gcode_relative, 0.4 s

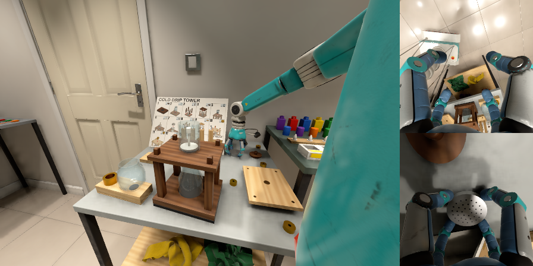R 386 -646 19, 1 0 -100, 54 84 1, 56, tips 0 -34 124, 35 0 123, 0 36 124, -35 0 124. L 307 320 378, 1 0 -100, 63 77 0, 77, tips 0 45 123, 45 0 123, 0 -46 123, -46 0 123. Base. Head -50 20. Camera 136 -71 335, 61 -72 -34, -77 -64 0

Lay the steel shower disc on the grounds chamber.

T1 G91 G1 X-0.9 Y0.0 Z5.6 A0.0 B0.0 C0.0 S36.7
T1 M100 (thumb) 0.0 32.7 -20.3
T1 M100 (index) -43.9 0.0 -30.3
T1 M100 (middle) 0.0 -44.5 -30.9
T1 M100 (ring) 44.5 0.0 -31.3
T2 G91 G1 X0.0 Y0.0 Z0.0 A0.0 B0.0 C0.0 S77.7
